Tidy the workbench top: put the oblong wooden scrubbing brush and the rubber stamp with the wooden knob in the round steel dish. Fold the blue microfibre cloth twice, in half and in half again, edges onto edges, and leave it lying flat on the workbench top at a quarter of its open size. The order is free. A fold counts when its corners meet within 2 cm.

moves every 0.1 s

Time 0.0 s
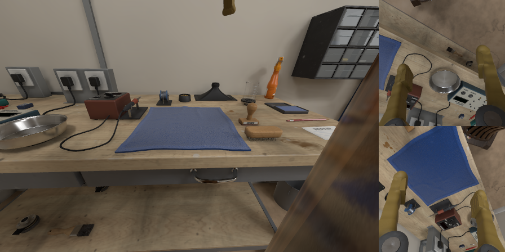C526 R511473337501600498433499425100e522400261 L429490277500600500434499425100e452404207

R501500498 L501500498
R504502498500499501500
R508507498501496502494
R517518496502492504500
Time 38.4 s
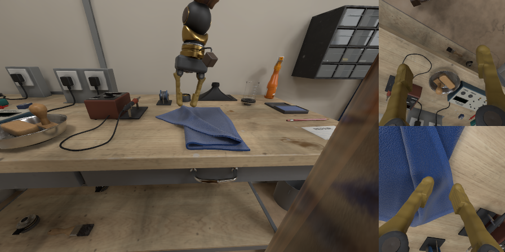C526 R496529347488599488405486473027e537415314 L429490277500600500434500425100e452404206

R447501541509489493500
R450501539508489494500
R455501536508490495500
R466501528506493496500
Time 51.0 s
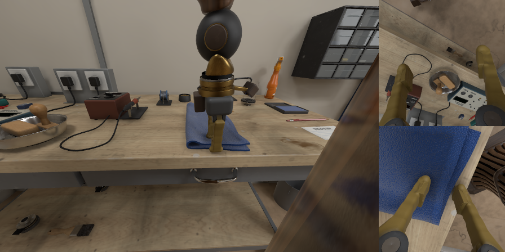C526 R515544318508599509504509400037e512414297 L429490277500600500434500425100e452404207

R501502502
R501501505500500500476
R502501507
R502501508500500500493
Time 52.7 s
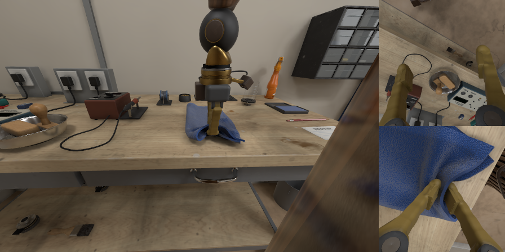C526 R515540328504600504503504400004e531411308 L429490277500600500434500425100e452404207

R502462541496500504500
R501466546495500502500
R500473549493500500500
R501486552490500500500
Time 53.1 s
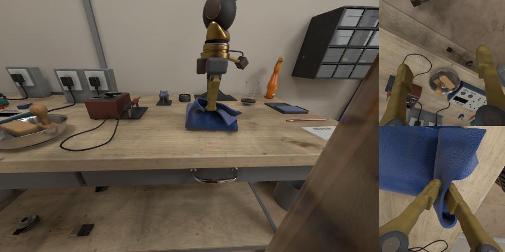C525 R514528343500600497503497400004e554412313 L429490277500600500434500425100e452404207

R501499554488500499500
R501511553487500500500
R502517552489500500500
R502519548491500500500
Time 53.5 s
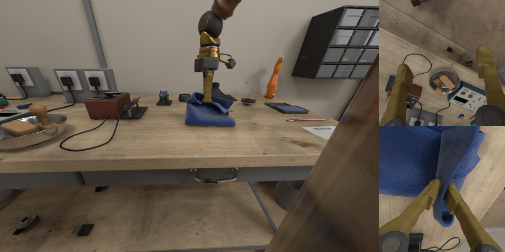C526 R514530361501598482503482402004e558427326 L429490277500600500434500425100e452404206

R502518542493500500500
R502514531495500500500
R502510520497500500500
R502505510
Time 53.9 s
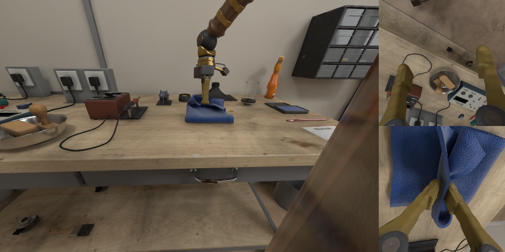C526 R514535373501597475503475403004e554439334 L429490277500600500434500425100e452404206

hold
hold
hold
hold
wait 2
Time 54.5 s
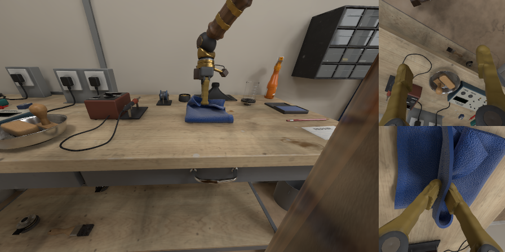C526 R513536375501597475503475403004e553440335 L429490277500600500434500425100e452404207

R501497499
hold
hold
R502498498
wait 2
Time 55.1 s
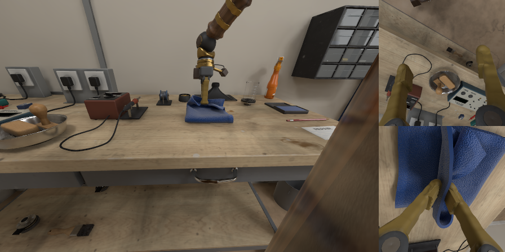C526 R513536375501597475503475403004e553440335 L429490277500600500434500425100e452404207

R502501504
R502505510
R502508514499501499500
R502508514
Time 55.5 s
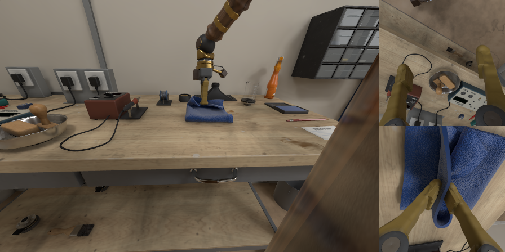C526 R513537377501597474503474403004e551443336 L429490277500600500434500425100e452404207

R503505509
R502501504501500500520
hold
hold
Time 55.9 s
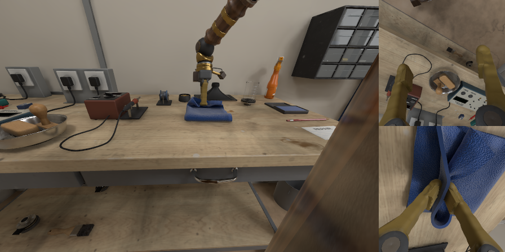C526 R513539381501596474503474404004e549446337 L429490277500600500434500425100e452404207

R502499498500500500500
R503499498
hold
hold
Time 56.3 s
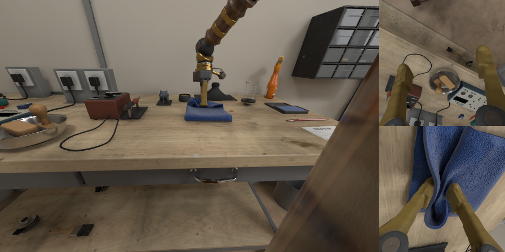C526 R513539381501596474503474404018e549446337 L429490277500600500434500425100e452404207

hold
hold
R502498498
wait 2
R502498502504500500500
R502498506508500500500
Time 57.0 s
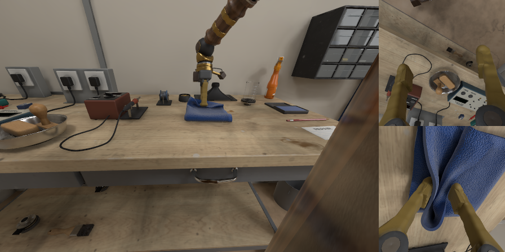C526 R513539381501597474503474403024e550446337 L429490277500600500434500425100e452404207

R501498514514500500500
R501496519518500500500
R500484519519500501500
R496470515516500501490
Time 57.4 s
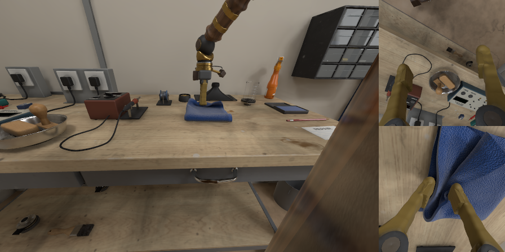C526 R513538387500600491503491400024e550441335 L429490277500600500434500425100e452404207

R479466504510500500490
R462475494505500500476
R455497489
R461517489
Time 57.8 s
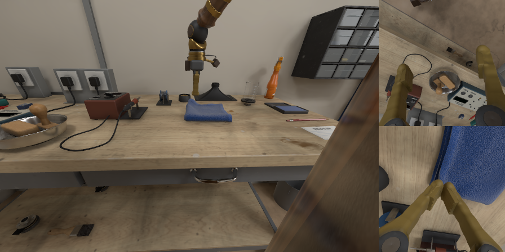C525 R505530388500600500503500400000e544435332 L429490277500600500434500425100e452404207

R477531492
R490534495
R498527497
R502518498
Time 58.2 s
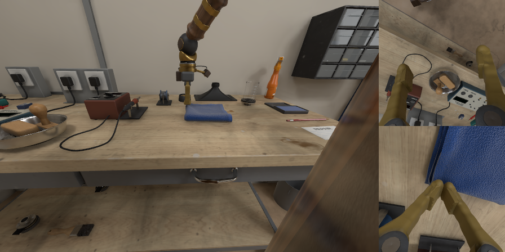C526 R496541386500600500503500400000e537441334 L429490277500600500434500425100e452404206

R503509498
hold
hold
hold
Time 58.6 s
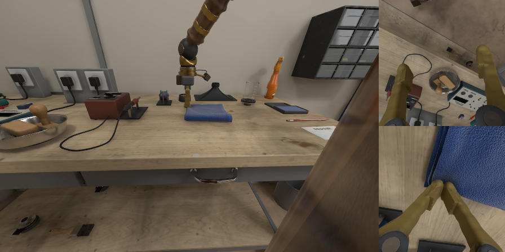C526 R496543386500600500503500400000e537443334 L429490277500600500434500425100e452404207

R502492498
R503482498500500499511
R509465498
R518452498500500499539
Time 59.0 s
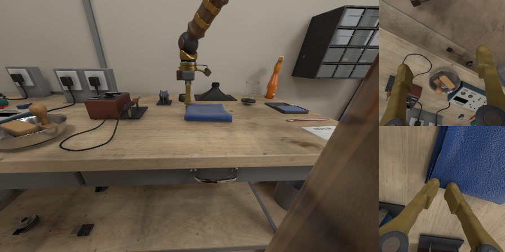C526 R497537386500600500503500400015e538440333 L429490277500600500434500425100e452404206

R534450497
R547455495500500500540
R557464495500500500529e536487494
R560468495500500500540e536491494
